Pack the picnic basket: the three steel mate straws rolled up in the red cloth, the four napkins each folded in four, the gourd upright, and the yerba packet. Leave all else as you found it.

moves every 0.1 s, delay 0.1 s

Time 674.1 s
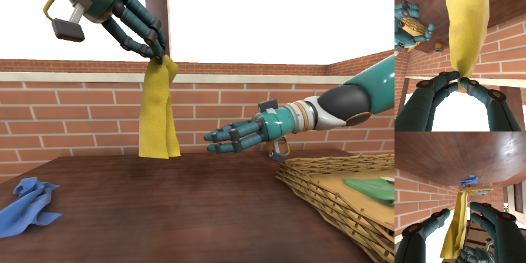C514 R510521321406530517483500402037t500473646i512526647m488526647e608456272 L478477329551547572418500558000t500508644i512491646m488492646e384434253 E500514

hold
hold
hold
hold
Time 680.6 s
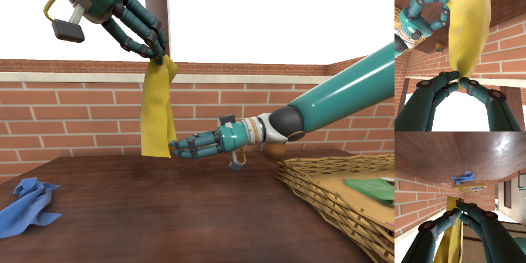C514 R490527322403524507493500400000t500494646i512503648m488505647e594466282 L478477329551547572418500558000t500508644i512491646m488492646e384434253 E500514

hold
hold
hold
hold
R502495500500500496500 L497502499500503500500
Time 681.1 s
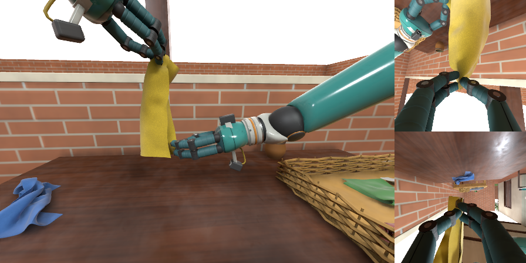C514 R490527322403524507493500400000t500494646i512503648m488505647e594466282 L478477329551547572418500558000t500508644i512491646m488492646e384434253 E500514

R503489499499499492500 L495505498500506500500
R503483498499499487500i500487494 L491507497500508500500
R504479498499499483500m500489495 L489510497499511500500
R505477499499499482500 L489509497499512500500
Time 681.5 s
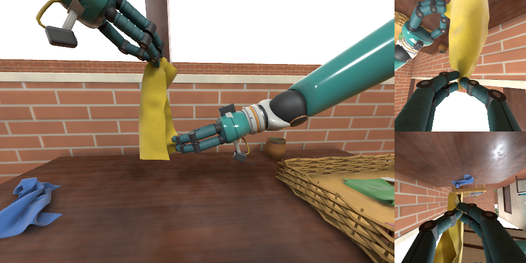C514 R491523322407535506494500400000t500495646i512503647m488505647e592456282 L476479328556547568423499564000t500508644i512491646m488492646e381435250 E500514

R505478498499498482500 L491509496500512500500
R504482499499499485500 L493507497500510500500
R503486499499499488500 L495504499500508500500
R503489499499499490500e483476491 L497504500500506500500
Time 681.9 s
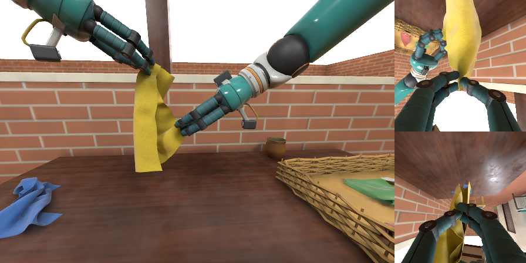C514 R494514321418558504496500400000t500495646i512502647m488505647e582432277 L472483326567547557435500576000t500508644i512491646m488492646e380432246 E500514

R503487500500499489500e486478490 L496505498500507500500
R504484499500499485500e478472486 L496506497500508500500
R505480497499499483500e471468482 L495506496500509500500
R506478497499499482500e471471481 L495505496501509500500
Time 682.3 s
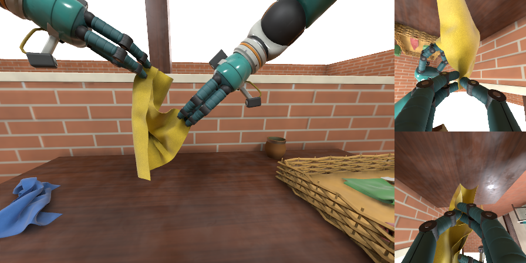C514 R496508321431572502497500400000t500495646i512502647m488505647e573421272 L471485326572547550443501582000t500508644i512491646m488492646e375441246 E500514

R506480497500499481500e474476483 L496506496501508500500
R507481498500500481500e475481485 L496506497500508500500
R507480498500500482500e478484485 L496504497500508500500
R506480497499499482500e479488487 L497504497500508500500
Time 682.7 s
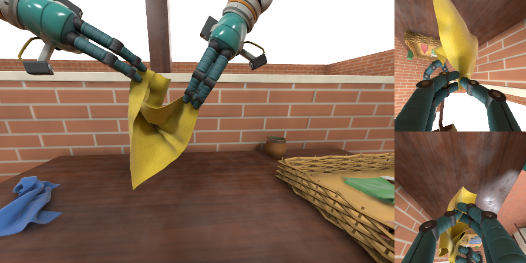C514 R500499320453588501498500400000t500495646i512502647m488505647e562409265 L469487324578547541454500589000t500508644i512491646m488492646e372448246 E500514

R506484497499499481500e479494493 L497507497500508500500
R505485498499499481500e482497495 L498506498500508500500e498514504
R504484498500499482500e482499497 L499504498500507500500e499513504
R503486498500500482500e482502499 L499505498500506500500e499511503
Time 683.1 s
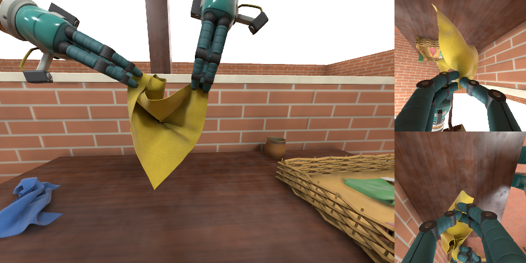C514 R503492319480598500500500400000t500495646i512502647m488505647e553406260 L467490322583547531465500594000t500508644i512491646m488492646e372453247 E500514

R502486498500500482500e482504501 L499503498501506499500e500509503
R503488498499500481500e482507504 L500505497500506500500
R503488498500500482500e482508504 L501504498500505500500e500509504
R503489498500500482500e482509505 L501505498500504500500e500511504
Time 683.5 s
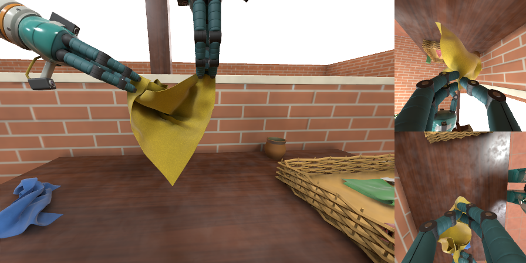C514 R505486318508600500500500400000t500495646i512502647m488505647e545408261 L467492321585547523474500596000t500508644i512491646m488492646e372458249 E500514

R502489498500500481500t500514493e482512507 L501505497500504500500e500509503
R501488498500500481500e481513507 L501502497500505500500e501506503
R502492498500500482500e479515506 L501504498500505500500e502509506
R502491498500500482500e475513502 L502503499500505500500e502510505
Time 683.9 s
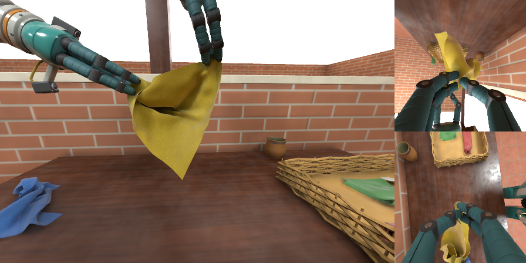C514 R507480317535594500500500400000t500495646i512502647m488505647e537413264 L468494320587547517480500598000t500508644i512491646m488492646e372462251 E500514

R502491498500500481500 L503504498500505500500e502509505
R501492498500500481500 L503503497500505500500e502508505
R501495498500500483500 L503504498500504500500e502509505
R501495499500500487500 L503502499500503500500e502508504
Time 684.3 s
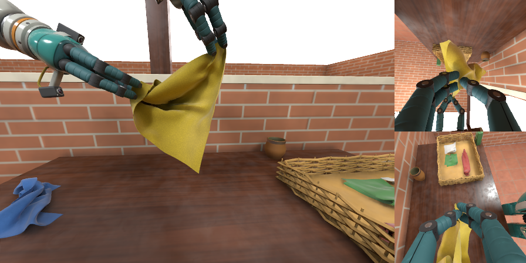C514 R508476316560580500500500400000t500495646i512501647m488505647e526419264 L469495319588547511488500599000t500508644i512491646m488492646e373466253 E500514

R500497499500500491500 Le501506503
L501500499500501500500
hold
R501498500 L500499500
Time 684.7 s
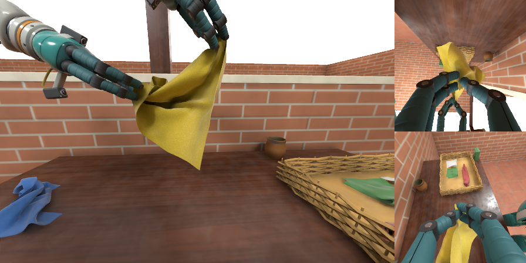C514 R508475316570571500500500400000t500495646i512501647m488505647e520423264 L470496318588547508491500600000t500508644i512491646m488492646e373468254 E500514

hold
hold
hold
hold
L499500500t500492497i500508497m500507497
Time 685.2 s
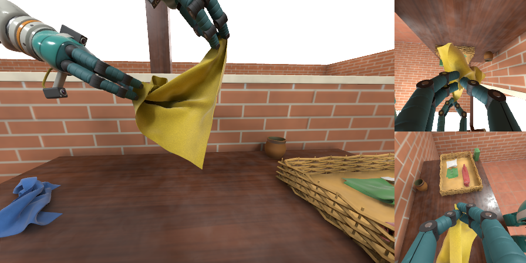C514 R509474316570571500500500400000t500495646i512501647m488505647e520422263 L470495318588547508491500600000t500508644i512491646m488492646e373468254 E500514

L497501501500501501500t500498499i500503498m500502499
L496502501t500507501i500495500m500494500e501507501
L497501501500501500500t500510502i500492501m500491501e500509500
Lt500509502i500492501
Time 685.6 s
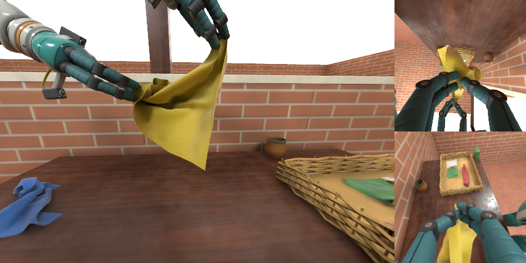C514 R509474316570571500500500400000t500495646i512501647m488505647e520423263 L469496318588547507492500600005t500511644i512489646m488489646e373470254 E500514

L500501500t500505501
hold
hold
hold
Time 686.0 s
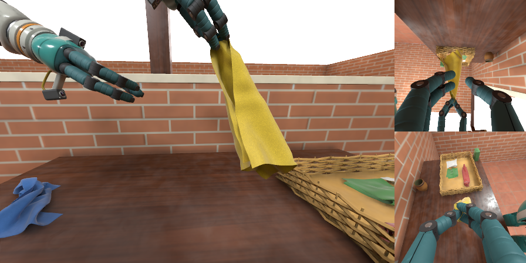C514 R509474316570571500500500400000t500495646i512501647m488505647e520423263 L468496319588547507492500600018t500518646i512483647m488483647e373471254 E500514

hold
hold
L495501500500501499500t500503500i500497500m500497500
L490502499500502498500t500504500i500496500m500496500e498509497
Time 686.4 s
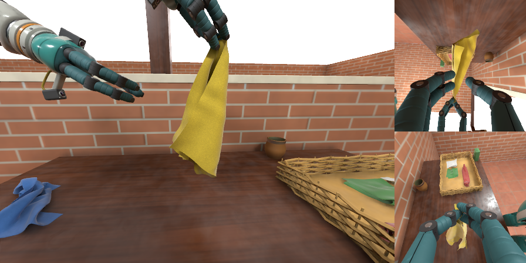C514 R509474316570571500500500400000t500495646i512501647m488505647e520423263 L468496319588547506493500600019t500518646i512483647m488483647e373471254 E500514

L486506499500503497500t500508500i500492500m500492500e497516495
L484511499500503496500m500493500e497521495
L488517499500503496500e498525496
L494521499500502496500e501528497
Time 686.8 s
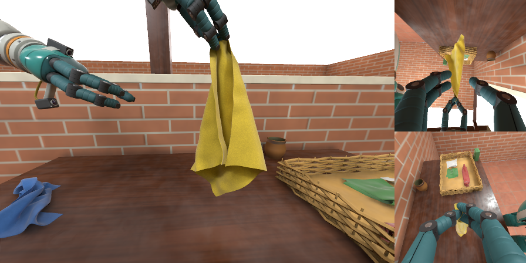C514 R509475316570571500500500400000t500495646i512501647m488505647e520423263 L462500318590542503497500600034t500526646i512475647m488475647e372477252 E500514

L498522499500501496500e502528497
L499523499500501496500e503527497
L500525499500501497500e505529498
L499521499500501497500e505526497
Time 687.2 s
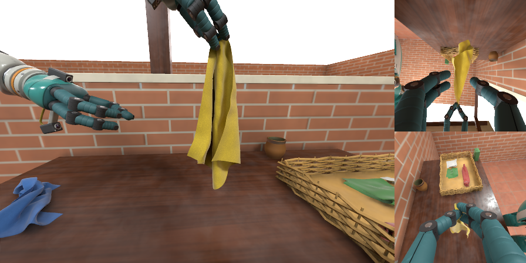C514 R509475316570571500500500400000t500495646i512501647m488505647e520423264 L461510317593537501499500600036t500527646i512474647m488474647e373489251 E500514

L499518499500501498500e505521497
L500514499500501498500e504516498
L501507500500500499500e502508499
hold
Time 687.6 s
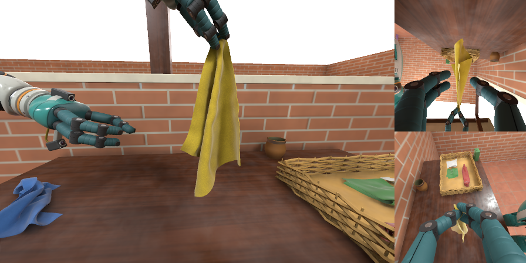C514 R509474316570571500500500400000t500495646i512501647m488505647e520423263 L461517317594534500500500600036t500527646i512474647m488474647e375499250 E500514

hold
hold
hold
hold
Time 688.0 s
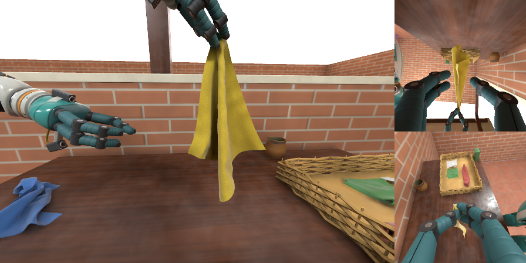C514 R509474316570571500500500400000t500495646i512501647m488505647e520423263 L461517317594534500500500600036t500527646i512474647m488474647e375499250 E500514

hold
hold
hold
hold
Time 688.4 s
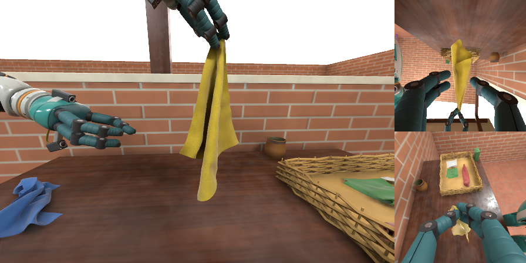C514 R509474316570571500500500400000t500495646i512501647m488505647e520423263 L461517317594534500500500600036t500527646i512474647m488474647e375499250 E500514

hold
hold
hold
hold
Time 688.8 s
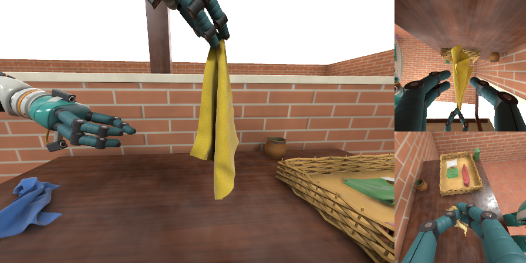C514 R509474316570571500500500400000t500495646i512501647m488505647e520423263 L461517317594534500500500600036t500527646i512474647m488474647e375499250 E500514

hold
hold
hold
hold
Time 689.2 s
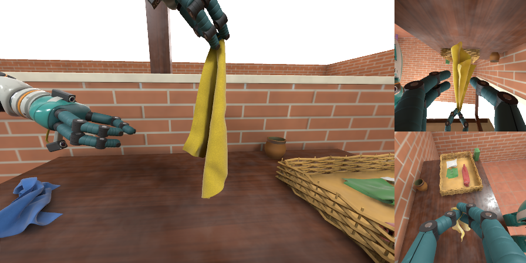C514 R509474316570571500500500400000t500495646i512501647m488505647e520423263 L461517317594534500500500600036t500527646i512474647m488474647e375499250 E500514

hold
hold
hold
hold
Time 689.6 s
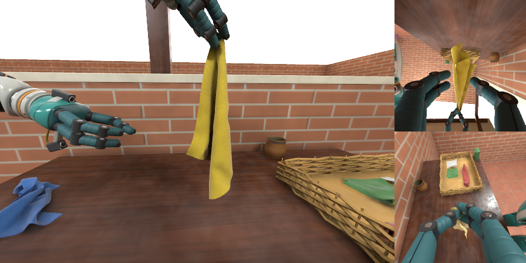C514 R509474316570571500500500400000t500495646i512501647m488505647e520423263 L461517317594534500500500600036t500527646i512474647m488474647e375499250 E500514

hold
hold
hold
hold
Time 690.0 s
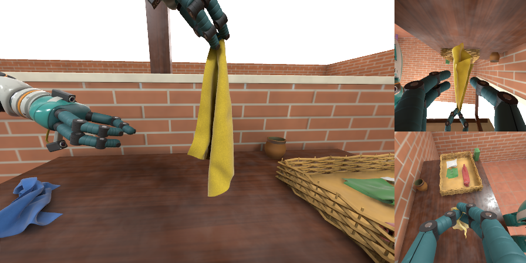C514 R509474316570571500500500400000t500495646i512501647m488505647e520423263 L461517317594534500500500600036t500527646i512474647m488474647e375499250 E500514

hold
hold
hold
hold
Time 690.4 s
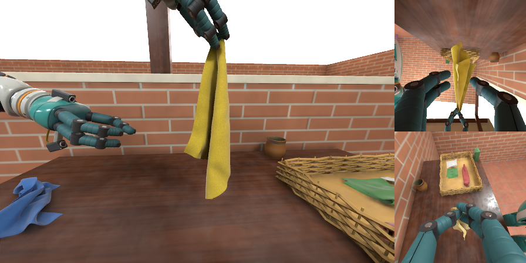C514 R509474316570571500500500400000t500495646i512501647m488505647e520423263 L461517317594534500500500600036t500527646i512474647m488474647e375499250 E500514

hold
hold
hold
hold
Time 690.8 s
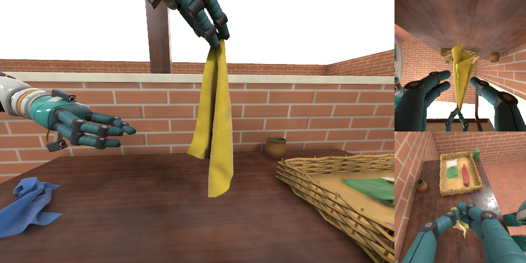C514 R509474316570571500500500400000t500495646i512501647m488505647e520423263 L461517317594534500500500600036t500527646i512474647m488474647e375499250 E500514

hold
hold
hold
hold
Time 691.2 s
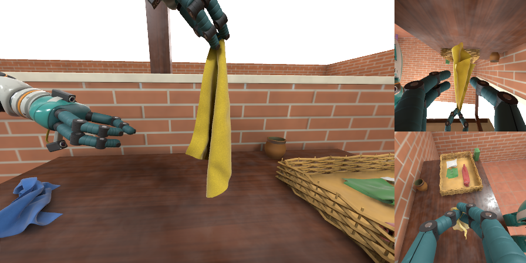C514 R509474316570571500500500400000t500495646i512501647m488505647e520423263 L461517317594534500500500600036t500527646i512474647m488474647e375499250 E500514

hold
hold
hold
hold
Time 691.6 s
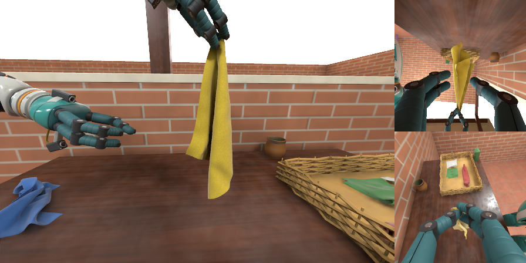C514 R509474316570571500500500400000t500495646i512501647m488505647e520423263 L461517317594534500500500600036t500527646i512474647m488474647e375499250 E500514

hold
hold
hold
hold
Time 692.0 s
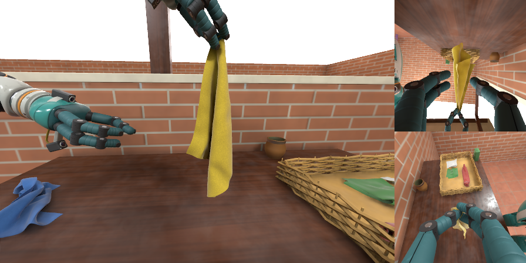C514 R509474316570571500500500400000t500495646i512501647m488505647e520423263 L461517317594534500500500600036t500527646i512474647m488474647e375499250 E500514

hold
hold
hold
hold
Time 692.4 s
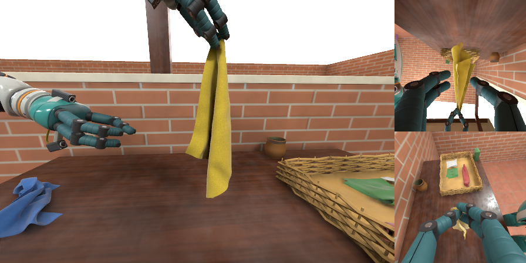C514 R509474316570571500500500400000t500495646i512501647m488505647e520423263 L461517317594534500500500600036t500527646i512474647m488474647e375499250 E500514

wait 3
L505500499
L511500497e504507501
L517500496500500501500e507512502
L522501495t500499500i500501500m500501500e508512504
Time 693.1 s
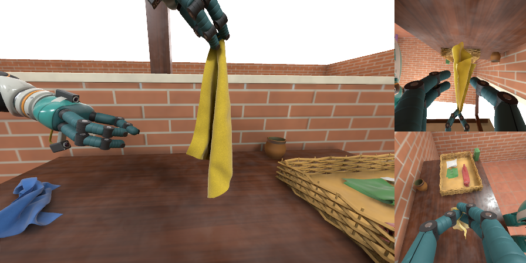C514 R509474316570571500500500400000t500495646i512501647m488505647e520423263 L464517316594534500500500600036t500527646i512474647m488474647e376501250 E500514

L524501495e508509506
L524502496500500501500t500498500
L524502497t500499500
L525502496500500501500m500501500
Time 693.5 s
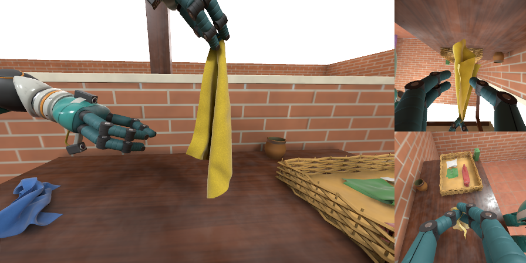C514 R509474316570571500500500400000t500495646i512501647m488505647e520423263 L475518314593536500500500600034t500525646i512475647m488475647e379505252 E500514

L525503497500500501500
L524503498t500499500i500501500
L524504499500500501500m500501500e508500510
L524504499t500498500i500503500m500503500
